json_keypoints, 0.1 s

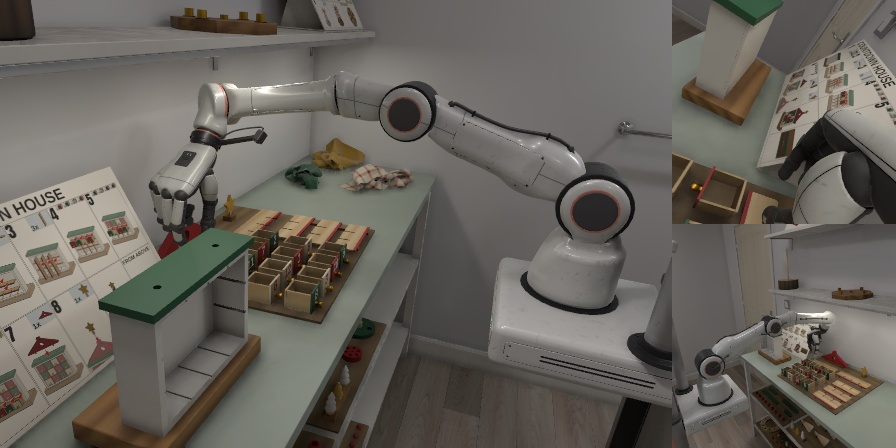R 795 109 972, -6 0 -100, 15 99 -1, 22, tips 21 36 176, 22 96 178, 9 62 105, -14 57 94, -31 56 84. Base. Camera 232 948 1427, 27 -88 -38, -94 -32 7
{"arm": {"points": [801.3, 109.0, 1091.7, 791.4, 87.9, 972.1, 797.7, 129.5, 971.7], "thumb": [21.1, 35.6, 176.4], "index": [21.7, 96.2, 177.7], "middle": [8.9, 61.8, 105.5], "ring": [-14.1, 57.3, 93.7], "little": [-30.6, 55.5, 84.3]}, "base": [0.0, 0.0, 0.000]}

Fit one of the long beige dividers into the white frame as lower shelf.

{"arm": {"points": [801.6, 108.3, 1086.4, 792.1, 87.3, 966.7, 798.2, 129.4, 966.4], "thumb": [21.0, 35.3, 176.7], "index": [21.4, 96.7, 177.8], "middle": [8.7, 61.8, 104.8], "ring": [-14.1, 57.3, 93.9], "little": [-30.3, 55.5, 84.3]}}
